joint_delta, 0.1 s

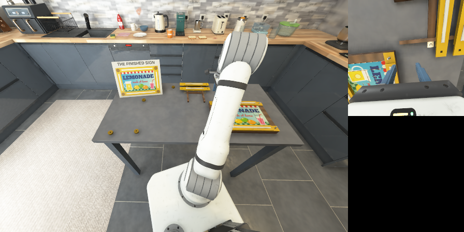R joints 36 31 90 0 60 -107, 521 -343 83, -1 0 -100, 94 -33 -1, 52. Torso joints 448. Base. Head -18 50. Camera -3 127 595, 61 -20 -77, -31 -95 0

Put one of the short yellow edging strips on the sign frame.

R449550413504535548500 B500500500
